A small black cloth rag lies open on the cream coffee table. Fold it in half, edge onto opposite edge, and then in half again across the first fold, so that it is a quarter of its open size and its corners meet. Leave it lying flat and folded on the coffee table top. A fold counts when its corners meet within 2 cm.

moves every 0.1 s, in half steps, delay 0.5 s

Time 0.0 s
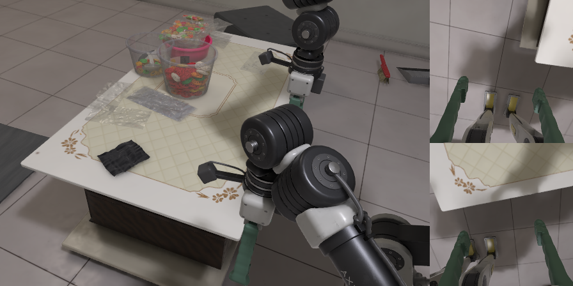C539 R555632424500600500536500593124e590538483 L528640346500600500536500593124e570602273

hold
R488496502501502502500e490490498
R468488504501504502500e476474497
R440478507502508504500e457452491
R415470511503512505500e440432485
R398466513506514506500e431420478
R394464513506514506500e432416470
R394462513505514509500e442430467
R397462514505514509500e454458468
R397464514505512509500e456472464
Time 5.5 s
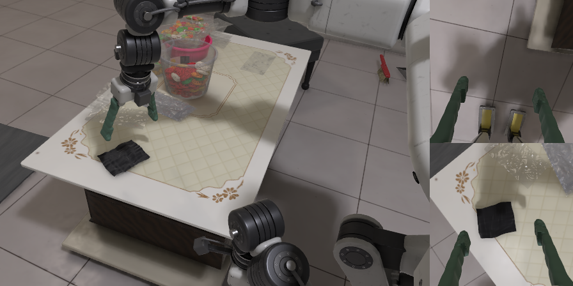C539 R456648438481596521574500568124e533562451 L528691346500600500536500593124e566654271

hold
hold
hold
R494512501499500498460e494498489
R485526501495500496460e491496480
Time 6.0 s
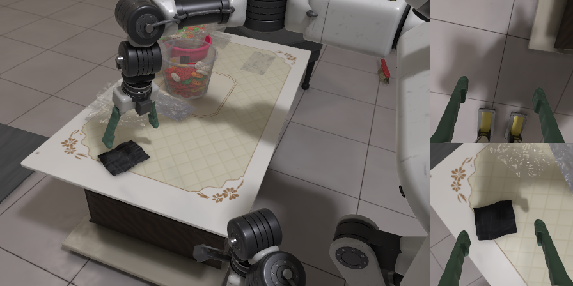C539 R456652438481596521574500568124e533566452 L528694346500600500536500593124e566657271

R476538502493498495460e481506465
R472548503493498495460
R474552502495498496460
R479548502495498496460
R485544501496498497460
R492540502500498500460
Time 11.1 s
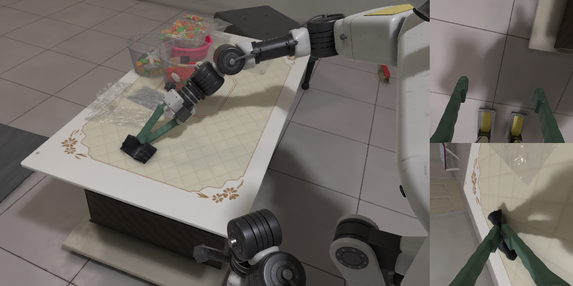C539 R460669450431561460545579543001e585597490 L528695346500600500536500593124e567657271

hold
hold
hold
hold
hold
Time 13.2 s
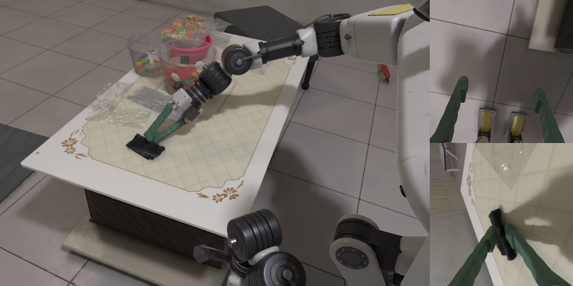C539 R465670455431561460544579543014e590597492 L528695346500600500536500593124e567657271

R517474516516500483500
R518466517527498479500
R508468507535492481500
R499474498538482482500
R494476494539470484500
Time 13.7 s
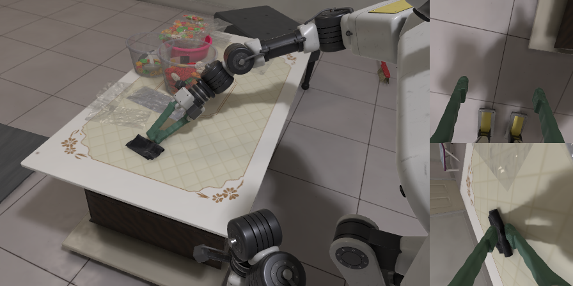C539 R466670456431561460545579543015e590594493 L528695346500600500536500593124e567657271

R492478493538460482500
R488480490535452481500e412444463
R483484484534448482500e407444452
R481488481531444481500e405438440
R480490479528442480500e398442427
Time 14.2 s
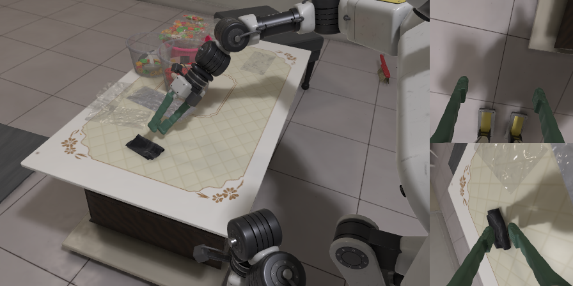C539 R469663458444579474552558563028e583581495 L528695346500600500536500593124e566657271

R475490479526442481500e400452415
R473494476525444482500e405464403
R472496474522442482500e407474384
R473498471520444482500e413482374
R474498473519450485500
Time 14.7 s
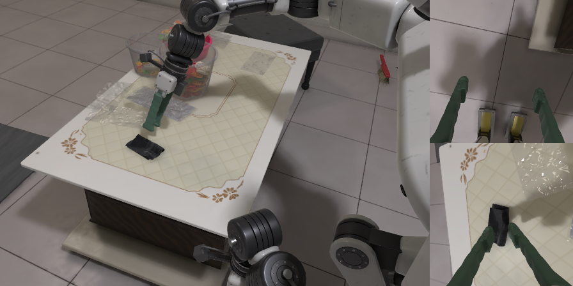C539 R465658455470594483517523596028e555564480 L528695346500600500536500593124e566657271

R477500478518458488500
R479500482513468491500
R486500487508480494500
R493498495 L501500502
R498500501502498499500
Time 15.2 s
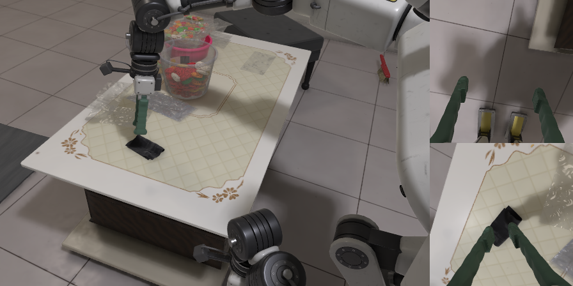C539 R458656449491599491471506595028e535558456 L528695346500600500536500593124e566657271

hold
R500502500
R503504501500498500500 L500500500
R507508505500492500500
R515512510501482502500
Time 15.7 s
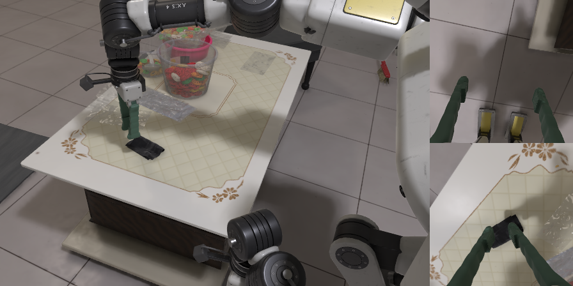C539 R454656444500600500448500585028e525560432 L528695346500600500536500593124e566657271

R521516514500474500500
R525520516500468500500
R527526517500466500500
R526528520498468501500
R524532515500470500500
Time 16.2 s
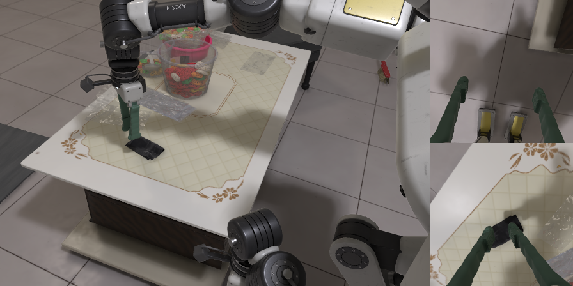C539 R455657445501600500445500583028e525561433 L528695346500600500536500593124e566657271

R517534511500478500500
R510534506500488500500
R504532503
R502530499
R500524500
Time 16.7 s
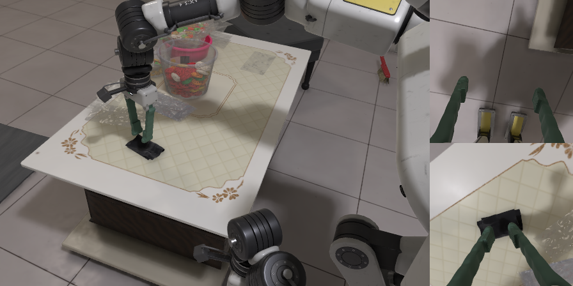C539 R461663449500600500424500565028e530558447 L528695346500600500536500593124e567657271

R498516501
R500510500
hold
hold
R500510500500500500490
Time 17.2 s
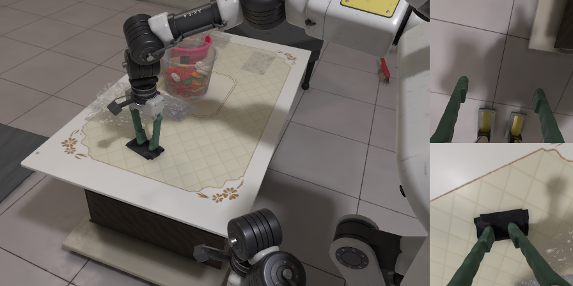C539 R464672451500600500417500556028e531563449 L528695346500600500536500593124e566657271

R500510500500500500490
R502510499500500500490
R503508501500500500490
R501508502500500500491
R501508502500500500491
R502508499500502500492
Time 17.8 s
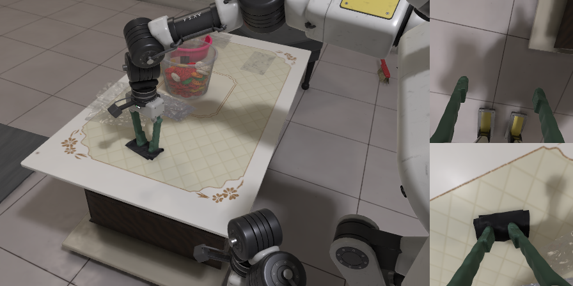C539 R464673451500600500417500556027e531564448 L528695346500600500536500593124e566657271

hold
R503506501500500500495
hold
hold
hold
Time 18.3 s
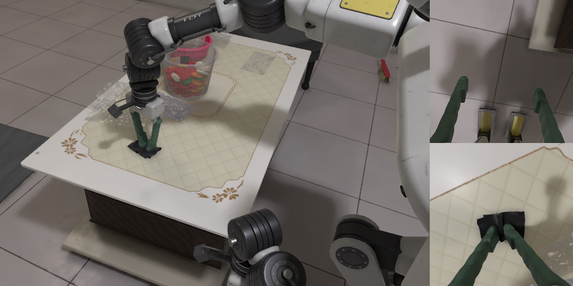C539 R463674451500600500417500555007e531564449 L528695346500600500536500593124e566657271

R500504500
hold
hold
hold
hold
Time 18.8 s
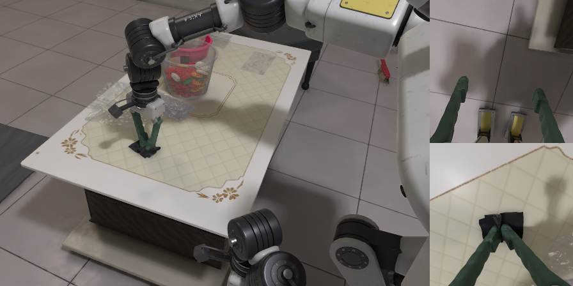C539 R464674451499600500417499556002e531564449 L528695346500600500536500593124e566657271

hold
R500490500497506499500
R501474497494514497500
R497464490489524497500
R492462481487532498500
R490470473486536496500
R488478461485536497500
R485486451485536497500
R482488449485536497500
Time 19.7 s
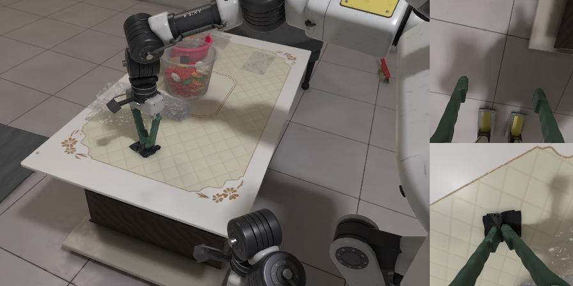C539 R464670450500600497421502562002e531563449 L528695346500600500536500593124e566657271

R479490443485534497500
R478492442485534497500
R479496443485536497500
R480500445486536499500
R479500448486536499500
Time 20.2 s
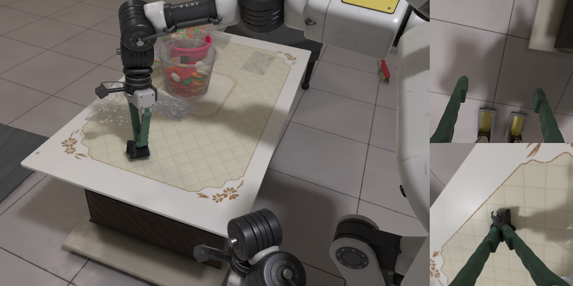C539 R460664441500599484446514583002e530563447 L528695346500600500536500593124e566657271

R479500448485534497500
R479502448485534497500
R478504446486536499500
R478504446484536500500
R478502446484536500500
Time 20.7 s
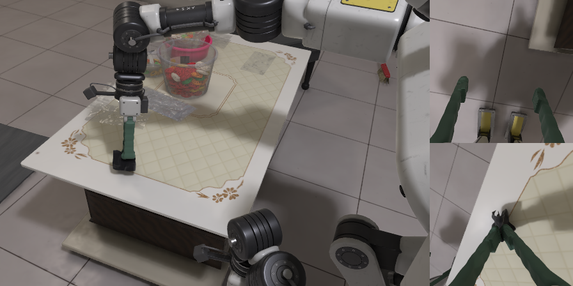C539 R454662424494595470480528594002e529568444 L528695346500600500536500593124e566657271

R477504449486536499500
R478506450485534497500
R479508452485534497500
R478510455486536499500
R477520460486536499500
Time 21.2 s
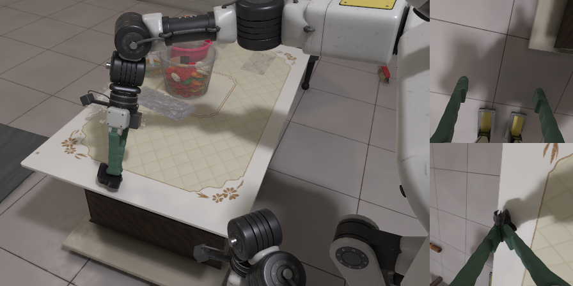C539 R449663410486591461509540591002e530573445 L528695346500600500536500593124e566657271

R479528468486532499500e509536500
R496530497491520500500
R518526529
R534516550498502501500
R541506555
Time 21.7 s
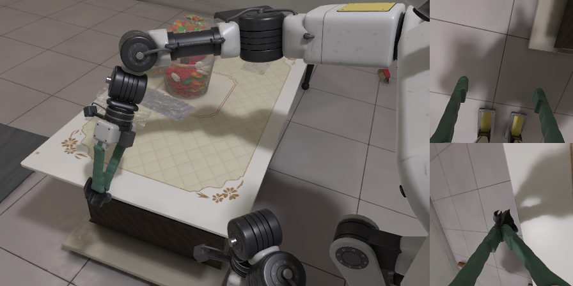C539 R443665397474586456539551577002e533582446 L528695346500600500536500593124e566657271

R543502559
R541502560
R540502558
R537500553e533494546
R530500543
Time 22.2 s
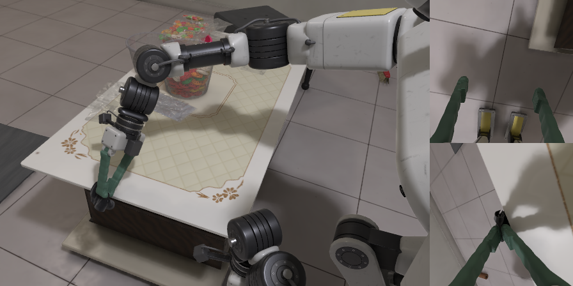C539 R446671402469584456548554569002e538590453 L528695346500600500536500593124e567657271

R521500532
R511500517
R503500505
hold
hold
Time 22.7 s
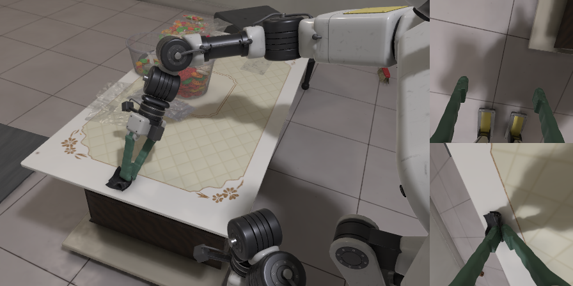C539 R456672417469584455548554569002e550592468 L528695346500600500536500593124e567657271

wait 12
R501500502500500500513
R502500504
R506498506
R506498508
R508496511
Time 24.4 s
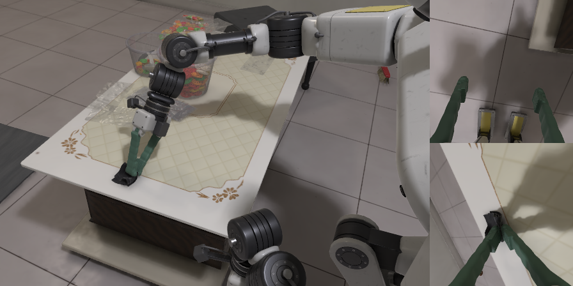C539 R458672420469584455548554569002e553591471 L528695346500600500536500593124e567657271

R510494515502500499500
R512488518511500492500
R511480517521500484500
R505482504528500481500
R496490493532500479500
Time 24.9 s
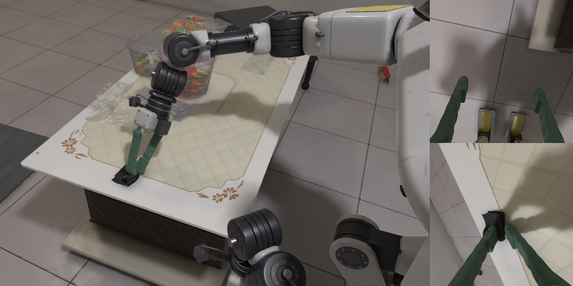C539 R460671422469584455548554569015e554591472 L528695346500600500536500593124e567657271

R486496478531498477500
R479498468531500477500
R479498466532500479500
R484500470529500482500e431462362
R491510482522500486500e457472385
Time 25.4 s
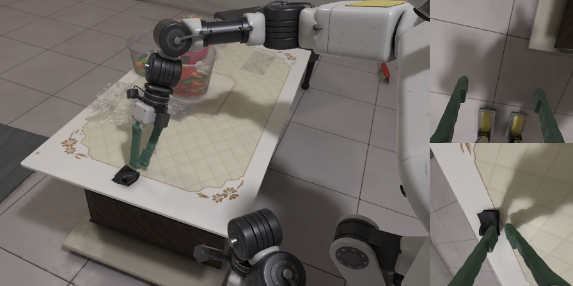C539 R462668425479593469553537576015e549585470 L528695346500600500536500593124e566657271

R494522494514500492500e473488419
R498526501507500496500
R498524501504500498500
R500516500
hold
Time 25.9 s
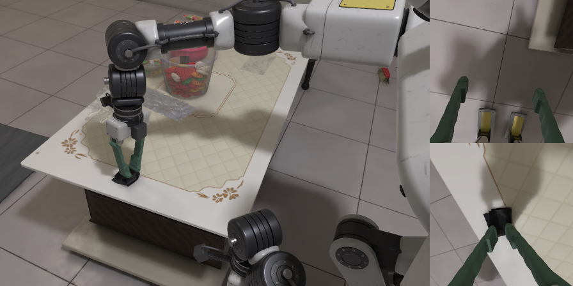C539 R457668417497600495557506582015e528574439 L528695346500600500536500593124e566657271

R500500500
hold
hold
R500490500
R500478500e501476515
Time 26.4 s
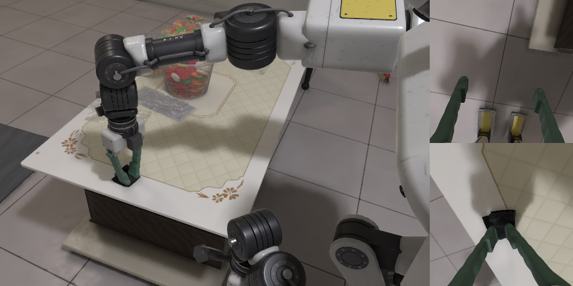C539 R457673417501600500557500582015e524574425 L528695346500600500536500593124e566657271

R498454501e501458522
R498434501498500501540e501448527
R493422504495500503540e507438535
R489418508492500506540e508434541
R486422512489500508540e512446544
R484428513488500507540e514458535 Le497496499
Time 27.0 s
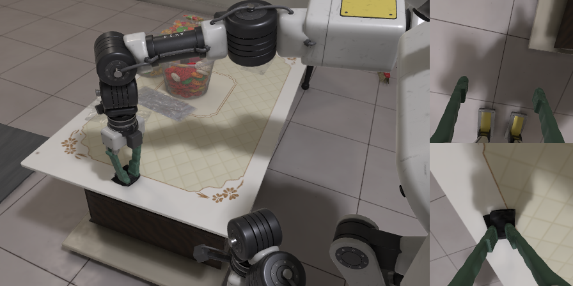C539 R457670417500600500557500582015e524572427 L528695346500600500536500593124e567657271

R486444512489500506540
R489462508493500504540
R496478505495500503540
R498492501498500501540
R500502500500500500528
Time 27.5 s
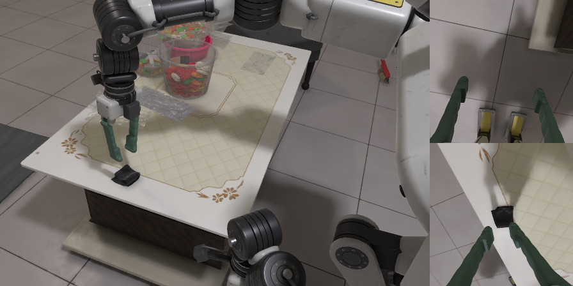C539 R454650419496600495557507582038e527556437 L528695346500600500536500593124e567656271

R500502500
R500500500500498500460
R496504502500486504460
R495508503498470510460
R493512508499448514500
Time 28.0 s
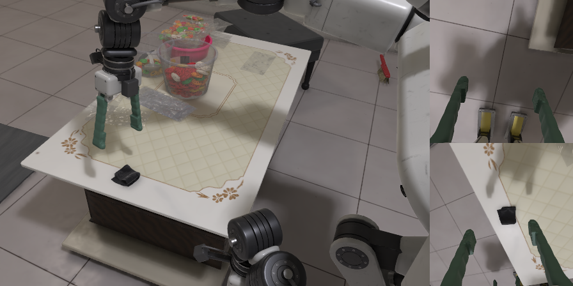C539 R452641421492599489557514581110e528552441 L528695346500600500536500593124e566657271

R490516510500428521460
R487520509499418523460
R487522509500418525460e513498534
R487522509502418526460
R488520511505418527466
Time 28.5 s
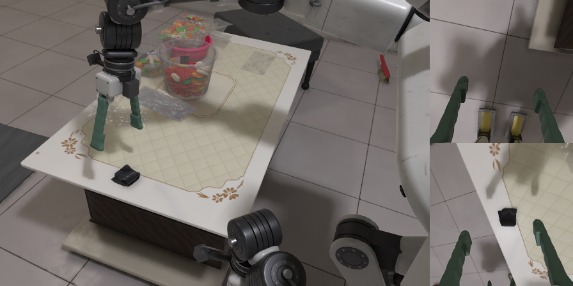C539 R451642421489599487542516589107e530552445 L528695346500600500536500593124e566657271

R487522509507418526500
R487522509507418526500
R489524508508420528500
R490524510511420528500e498500501
R490524510512420530500e500498500
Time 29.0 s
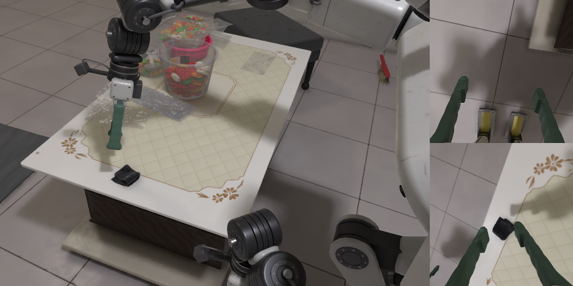C539 R448647424482596478473517595043e533552452 L528695346500600500536500593124e566657271

R487524509512420532500
R489526508512422532500
R488528507513424534500
R489528508513424536500
R489528508514424538500
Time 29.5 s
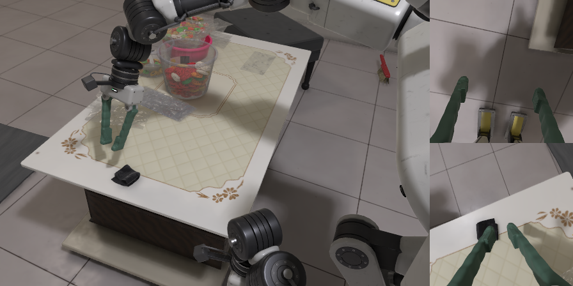C539 R445654426479593470413496548023e533554453 L528695346500600500536500593124e566657271

R490526507514428538500
R492524506513436534500e504528507
R492518506510450527500e506532506
R493514504507464521500e503522505
R496508502504482512500e502510504
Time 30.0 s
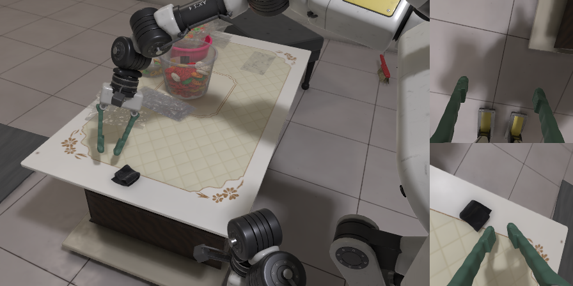C539 R442661428476590464409466476023e533557452 L528695346500600500536500593124e566657271

R500502500502494504500e501504502
hold
hold
hold
hold
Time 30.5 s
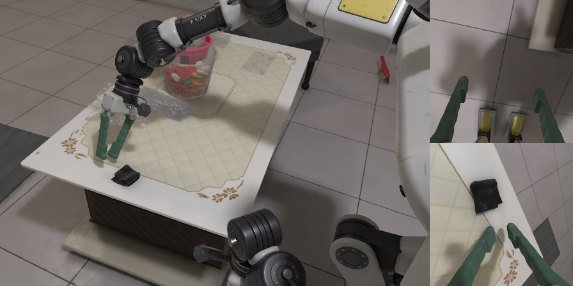C539 R440666430472587459447450431023e533563453 L528695346500600500536500593124e566657271

R498500501e503512501
Re505518502
Re503518501
Re502514499
Re501516497
Re500516496
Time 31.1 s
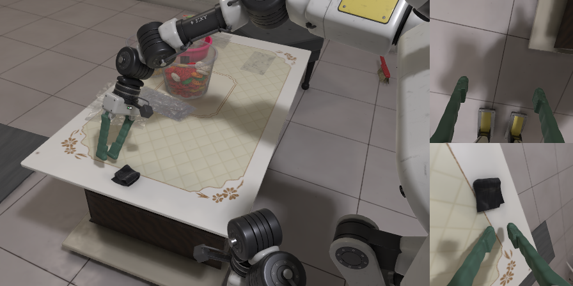C539 R440667430472587459450450429023e534564453 L528695346500600500536500593124e566657271

Re501520493
Re500520491
Re499518489
Re498516488
Re498514488
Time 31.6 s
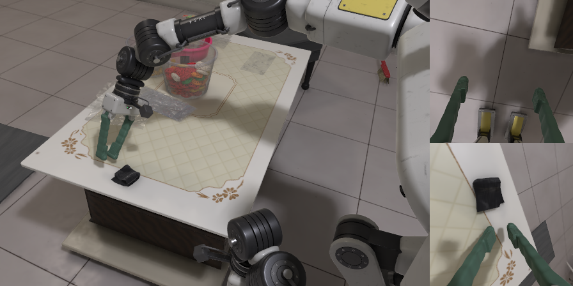C539 R440667430471586459450450429023e534569454 L528695346500600500536500593124e566657271

Re497514486
Re497514481
Re492512477
Re494512476
Re493510474
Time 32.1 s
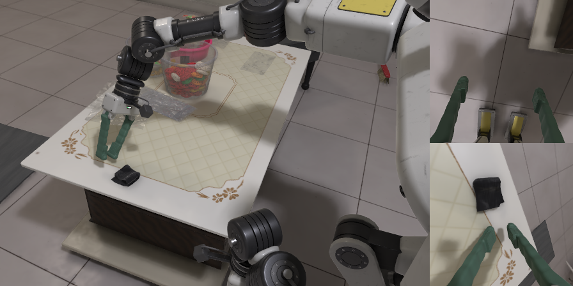C539 R440667430471586459450450430023e533573452 L528695346500600500536500593124e566657271

Re490508469
R501500497502502499494e488506470
R502500495510502497500e492502481
R504500491515502494500e497500490
R507500487519502492500e501504493
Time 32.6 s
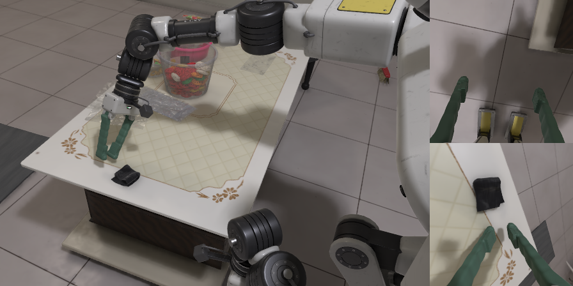C539 R440667430471586459450450429023e532577447 L528695346500600500536500593124e566657271

R508500489519504492500e501508497
R506500490519504492500
R508500489525504491500
R508500482533506489500
R511502478534506487500
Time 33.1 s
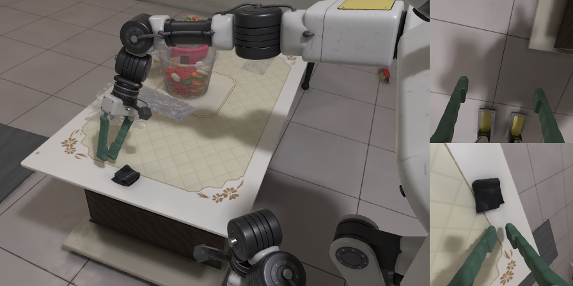C539 R440667429473589464448455427017e530578442 L528695346500600500536500593124e566657271

R510502476535506486500
R509502479535506488500
R509502484528504492500
R510506490517504493500
R510510493509502495500e496502463
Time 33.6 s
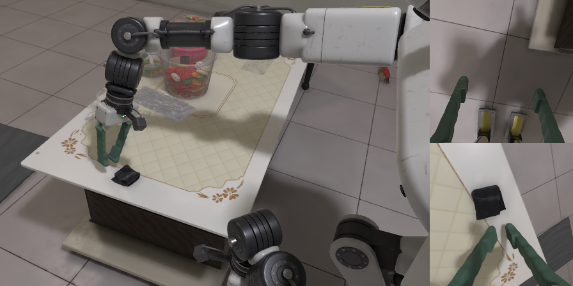C539 R442667425480597489442479422017e527578434 L528695346500600500536500593124e566657271

R509514491e502512499
R506522499
R503522496
R503518496
R502510499
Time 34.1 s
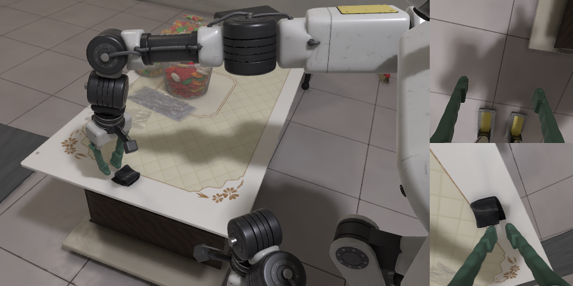C539 R445668421488599512437502422017e523574414 L528695346500600500536500593124e566657271

hold
hold
R500504500
R500504500500500500493
hold
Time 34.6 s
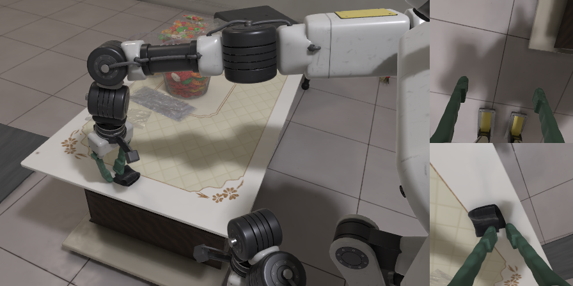C539 R446673419489599513437504422017e523577413 L528695346500600500536500593124e566657271

hold
R500504500500500500504
hold
hold
hold
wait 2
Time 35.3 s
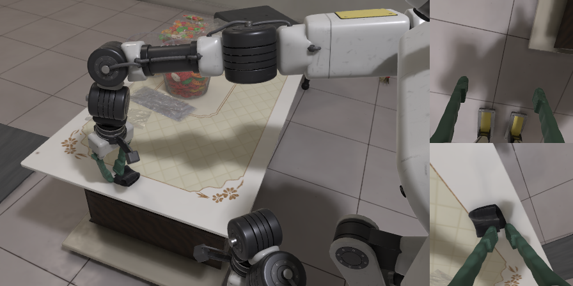C539 R446673419489598514437504422011e523577413 L528695346500600500536500593124e566657271

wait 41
R500504500500500500496
hold
hold
hold
hold
hold
hold
hold
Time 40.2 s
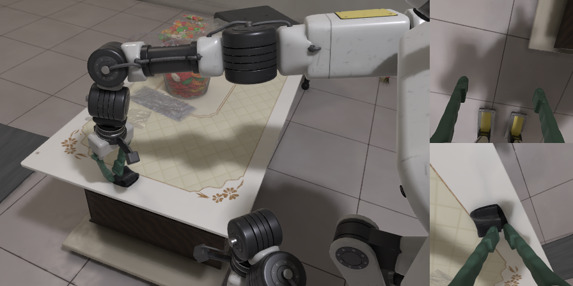C539 R446673419489598514437504422005e523577413 L528695346500600500536500593124e566657271

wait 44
R496498502499500503515e502500524
R505500504e502500542
R519504510499500498500e503496553
R520500512e509502559
R523502517e511504562
R525502521e512504557
R526502523502500499500e510504549
R524504524504500498500
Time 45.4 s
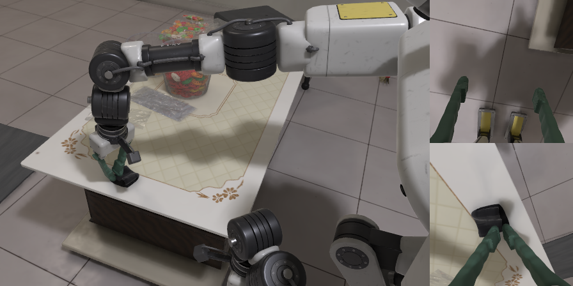C539 R447673420488598514437503422009e524577417 L528695346500600500536500593124e566657271

R524504524504500495500
R524504524506502494500e506492515
R522504520508502494500e497488499
R516504517508502494496e492490486
R509504509508502494500e494496476
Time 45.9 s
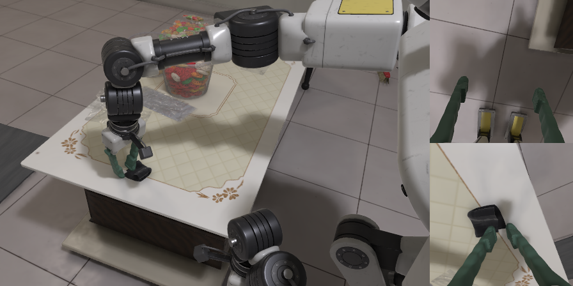C539 R453673425489598515437505422019e527578432 L528695346500600500536500593124e566657271

R506504506508502494490e492498468
R502506504506502494490e493500465
R499504503507502496500
hold
hold
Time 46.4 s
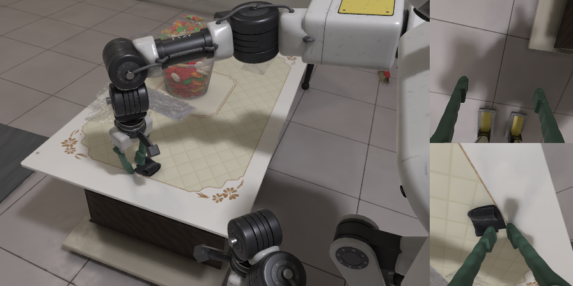C539 R458673429494598521437513424020e527576435 L528695346500600500536500593124e566657271

Re502514499
R499504503502500499497
R499506503505500497500
R500504500509502495506
hold
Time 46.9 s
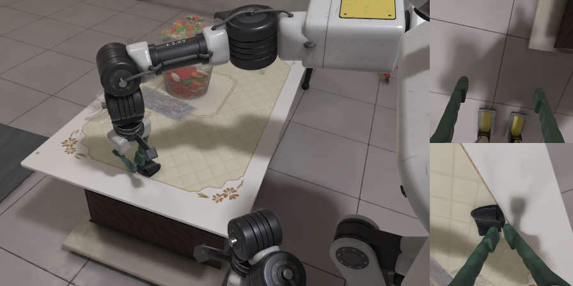C539 R459673430498597526436518425009e525575427 L528695346500600500536500593124e566657271

hold
hold
hold
hold
R496502497
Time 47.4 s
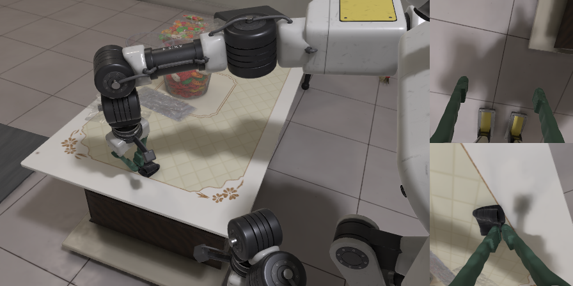C539 R459673430501595530436523427004e524577421 L528695346500600500536500593124e566657271

R496494497498500501506
R496478497494500506500e503478548
R500462500489500508540e511462585
R498450505482498509540e516452594
R495444507475498509540e524448592
R490442515468498508540e525446584
R483446523465496507540e530450573
